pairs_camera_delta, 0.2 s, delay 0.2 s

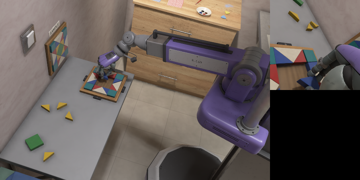R -155 -75 1442, -23 67 70, -86 19 -47, 15, tips 15 32 121, 24 62 123, 6 63 123, -8 29 64, -17 31 56. Base. Camera 1071, 12 -67 -73

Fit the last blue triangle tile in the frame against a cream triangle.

position x=+1 y=+4 z=+6 rotation rx=-0.3 ry=+0.7 rz=-1.0 grip=-15 thumb thumb_x=+2 thumb_y=+20 thumb_z=-8 index index_x=-2 index_y=-10 index_z=-3 middle middle_x=-1 middle_y=-10 middle_z=-4 ring ring_x=+0 ring_y=+0 ring_z=-1 little little_x=+0 little_y=+0 little_z=+0 | base forward=+0 left=+0 turn_left=+0.0
